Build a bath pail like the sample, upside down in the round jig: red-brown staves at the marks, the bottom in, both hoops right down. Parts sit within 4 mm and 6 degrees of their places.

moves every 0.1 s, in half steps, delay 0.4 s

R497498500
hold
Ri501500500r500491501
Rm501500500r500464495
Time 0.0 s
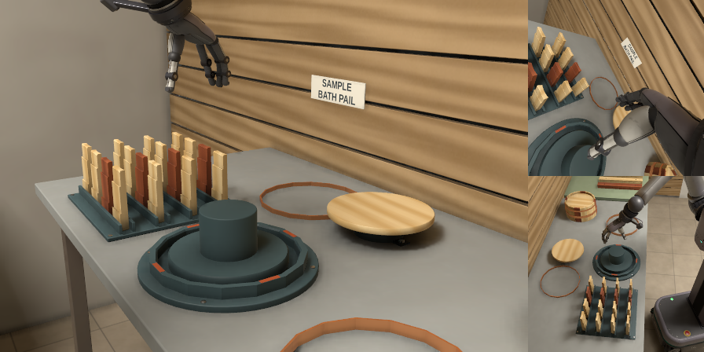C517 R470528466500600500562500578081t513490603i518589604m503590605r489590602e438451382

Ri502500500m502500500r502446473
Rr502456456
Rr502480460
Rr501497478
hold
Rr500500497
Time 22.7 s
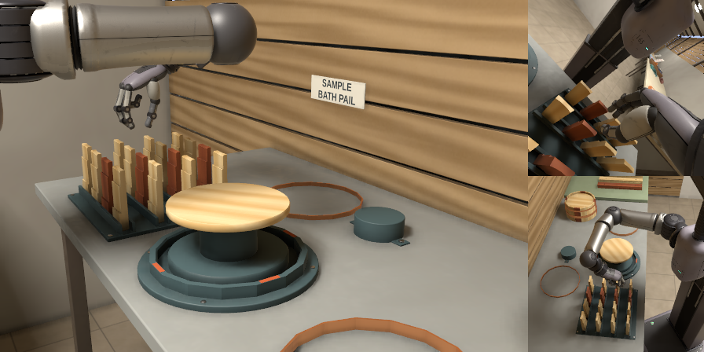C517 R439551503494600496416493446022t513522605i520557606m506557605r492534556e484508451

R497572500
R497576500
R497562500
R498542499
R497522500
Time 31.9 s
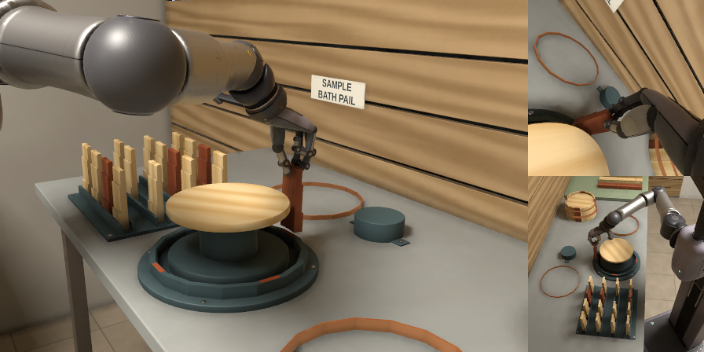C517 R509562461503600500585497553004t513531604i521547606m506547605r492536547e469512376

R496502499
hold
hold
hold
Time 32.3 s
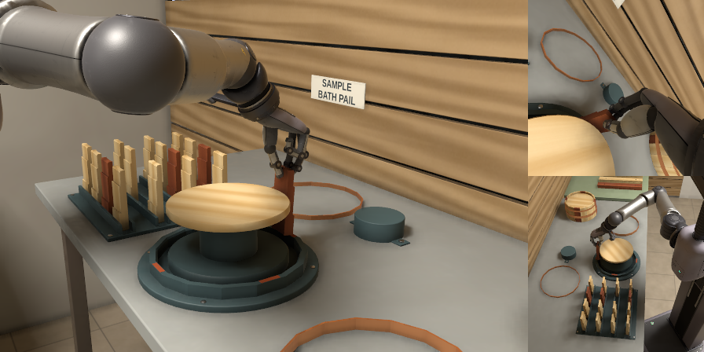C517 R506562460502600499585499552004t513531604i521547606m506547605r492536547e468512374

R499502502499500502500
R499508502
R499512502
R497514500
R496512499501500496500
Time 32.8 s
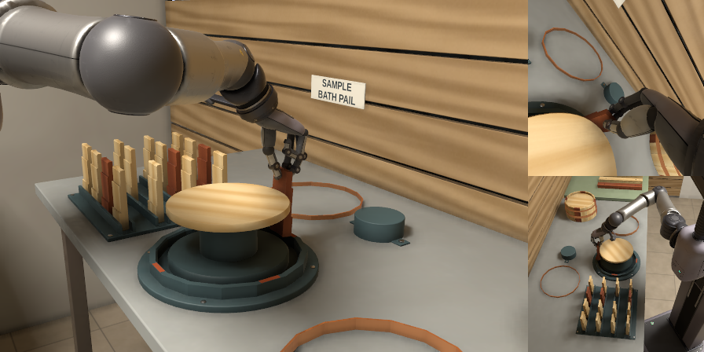C517 R506563460502600498585499552004t513531604i521547606m506547605r492536547e468512374

R494508498502500494500
R494504498
hold
hold
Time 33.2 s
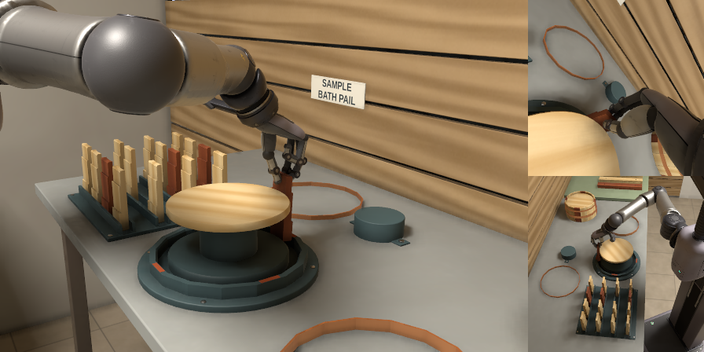C517 R506565459502600498585500552004t513531604i521547606m506547605r492536547e468512374

hold
R497504503t501506498i499496498m500498499
R497510503498500499500t500501500i500499500m500499500
R497510503t500498500i500502500m500502500
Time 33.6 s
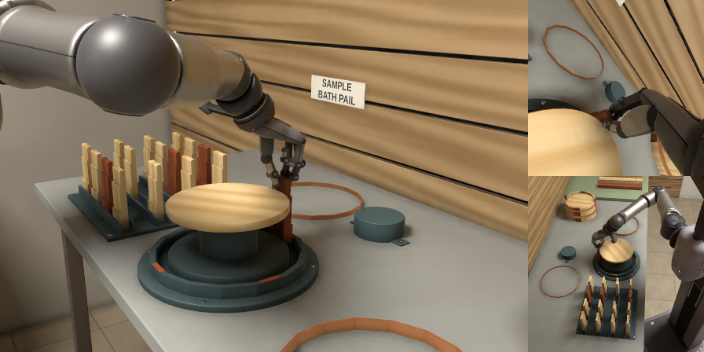C517 R505566459504600499585497552004t513531604i521547606m506547605r492536547e467512374

Rt500497500i500503500m500503500
Rt500496500i500504500m500504500
R497496500t500493500i500508500m500506500r500499502
R497480500500494500500t500492500i499506500r500499504
R496462502501486498500t500492500r500500505
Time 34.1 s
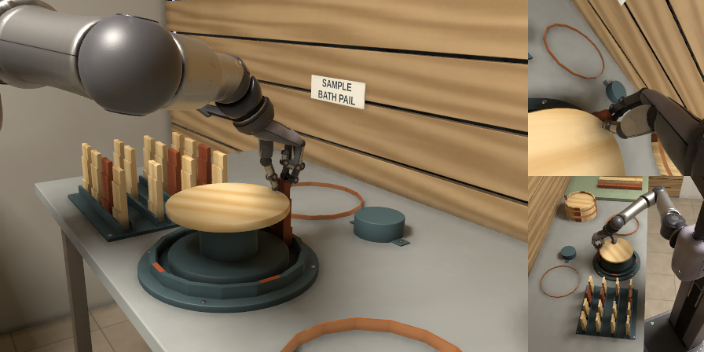C517 R505567459504600498585497552007t513529605i521548606m506549605r492536547e468512374

R487454513501472498500t500498500m499501500r500499505
R475460521500462500500t500501500r500499504
R464476532500456500500r500499503
R457488537500454500500r500500502
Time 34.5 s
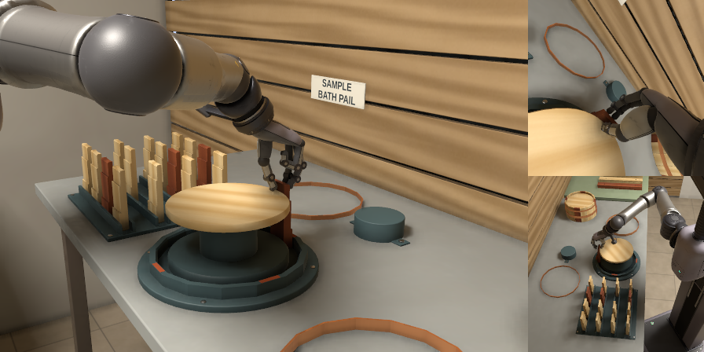C517 R505566459504600498584497554019t513523604i520555606m506555605r492535549e467512373

R455496541502454501500
R455498541502454501500r500500501
R455500541502454501500
R455500541500454500500
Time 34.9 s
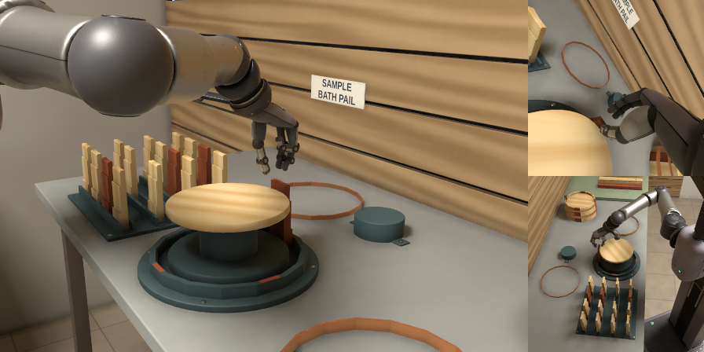C517 R501559463505600500570497571020t513522604i520556606m505555605r492534554e466512373

R452500541500454500500
R452500541503454500500
R452498541502452501500
R455498541502452501500
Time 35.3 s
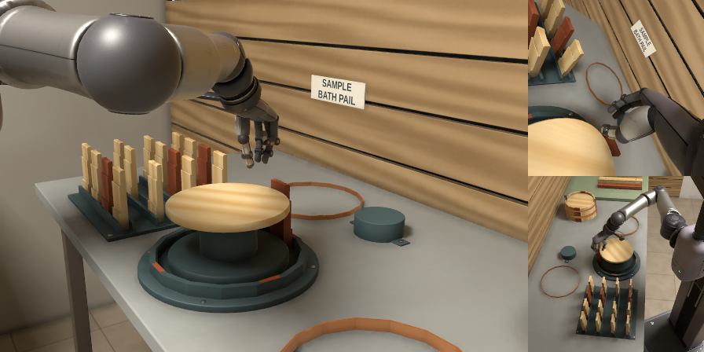C517 R493559470504600502547497588020t513523604i520556606m505555605r492534555e469511375

R455498541500454500500
R455500541500454500500
R455500541500454500500
R455500541502454501500
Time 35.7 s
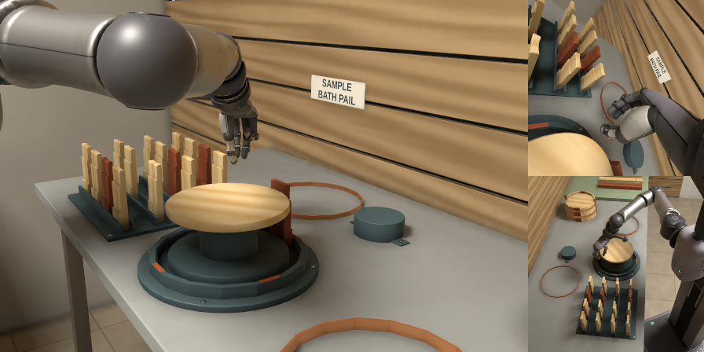C517 R485559477503600503520496598020t513523604i520556606m505555605r492534555e473511379

R452498541502454501500
R452498541502454501500
R452498541502454501500
R455500541500454500500
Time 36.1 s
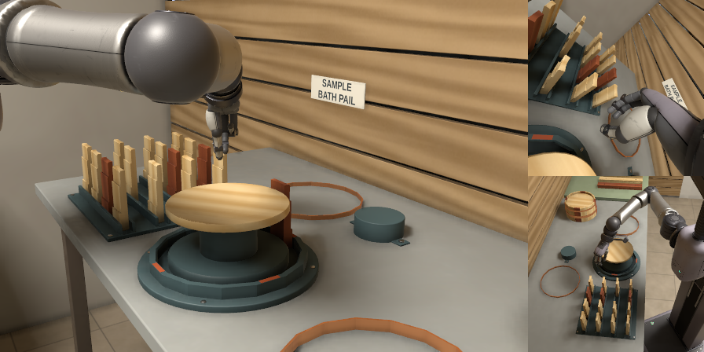C517 R477559484502600504492496600020t513523604i520556606m505555605r492534555e478511386

R455500541500454500500
R455500541500454500500
R453498539502454501500
R453498539500454503500
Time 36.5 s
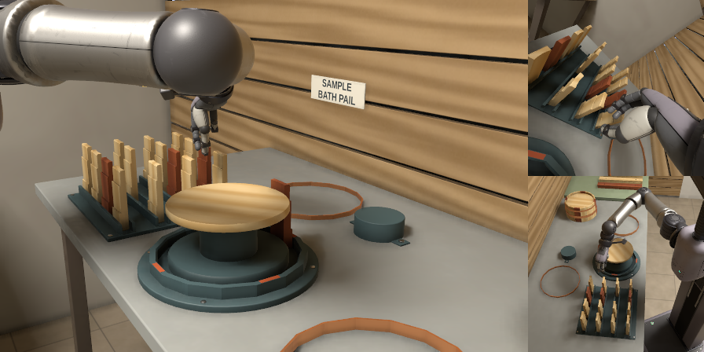C517 R469559491500600505465495593020t513523604i520556606m505555605r492534555e483510395

R453498539499454502500
R452500541500454500500e516504577
R452500541500454500500e512506578
R453500539500454500500e509508579
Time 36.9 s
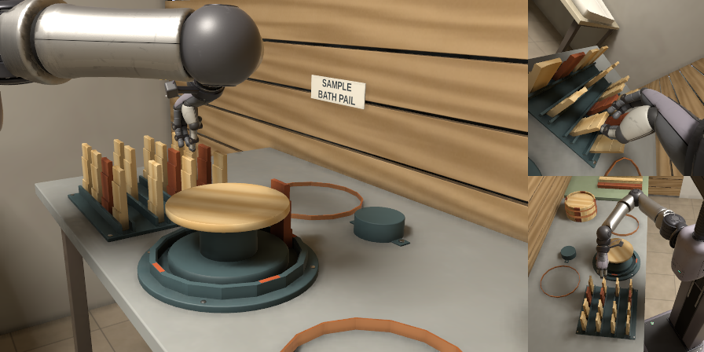C517 R461559497498600505440495580020t513523604i520556606m505555605r492534555e487509407

R455498541502454501500
R455498541502454501500
R453498539499454502500
R452498541499452502500
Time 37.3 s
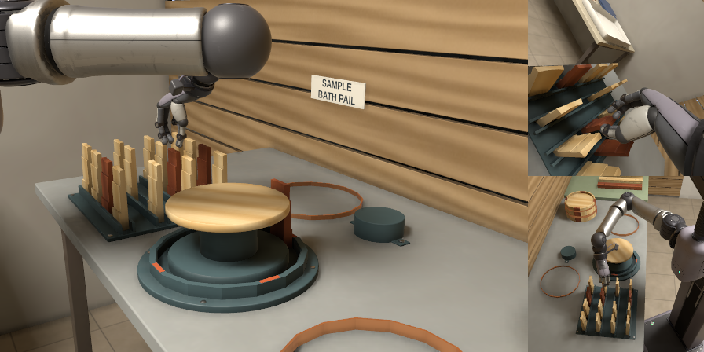C517 R453559505497600504420495560020t513523604i520556606m505555605r492534555e489509421

R452498541500454500500
R452500541500454500500
R453500539500454500500e472512586
R453500539500454500500
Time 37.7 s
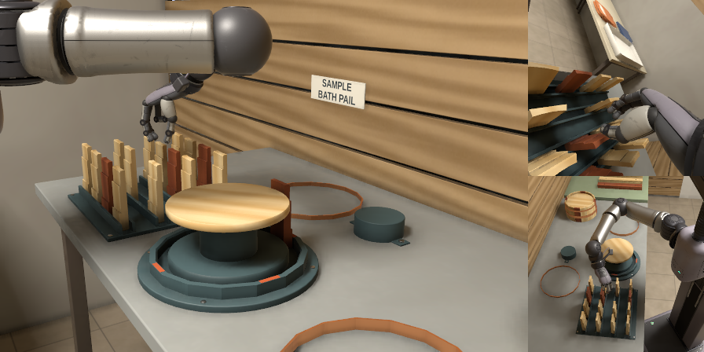C517 R445559511495600503406494535020t513523604i520556606m505555605r492534555e488510436

R453498539500454500500
R453498539500454500500
R452498538500454500500
R452500538500454500500
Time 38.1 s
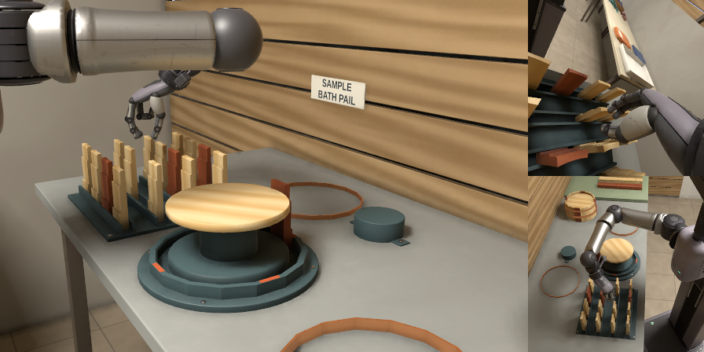C517 R437559518494600501400494507020t513523604i520556606m505555605r492534555e484511451

R450500540500454500500
R454504538500454500500
R462520531500458500500
R474536520500462500500
